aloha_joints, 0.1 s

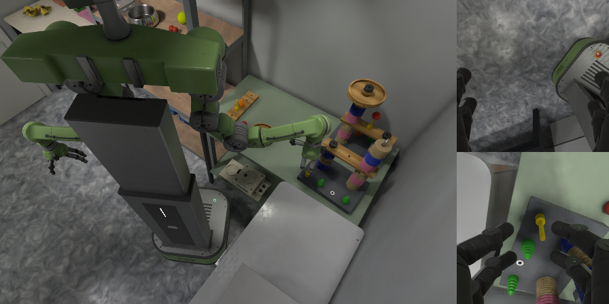R joints 87 -9 36 85 125 140 51, 93 -594 900, -2 -7 -100, 97 -23 0, 39, tips 18 -27 147, 18 28 146, -18 27 146, -18 -27 146. L joints 102 -18 29 95 130 134 148, 11 508 842, 0 0 -100, 51 -86 0, 126, tips 18 74 147, 18 -74 147, -18 -74 147, -18 74 147. Torso joints 777. Base. Camera -546 -357 1942, 53 9 -84, 12 -99 -3
[1.788, -0.313, 0.502, 1.659, 2.268, 2.347, 2.588, 1.00, 0.018, 0.074, 0.147, 0.018, -0.074, 0.147, -0.018, -0.074, 0.147, -0.018, 0.074, 0.147, 1.523, -0.151, 0.633, 1.490, 2.173, 2.448, 0.895, 0.31, 0.018, -0.027, 0.147, 0.018, 0.028, 0.146, -0.018, 0.027, 0.146, -0.018, -0.027, 0.146, 0.777, 0.000, 0.000, 0.000]

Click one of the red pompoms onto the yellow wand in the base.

[1.789, -0.312, 0.502, 1.658, 2.268, 2.347, 2.587, 1.00, 0.018, 0.074, 0.147, 0.018, -0.074, 0.147, -0.018, -0.074, 0.147, -0.018, 0.074, 0.147, 1.387, -0.303, 0.663, 1.658, 2.140, 2.464, 0.958, 0.31, 0.018, -0.027, 0.146, 0.018, 0.028, 0.146, -0.018, 0.027, 0.146, -0.018, -0.027, 0.147, 0.777, 0.000, 0.000, 0.000]
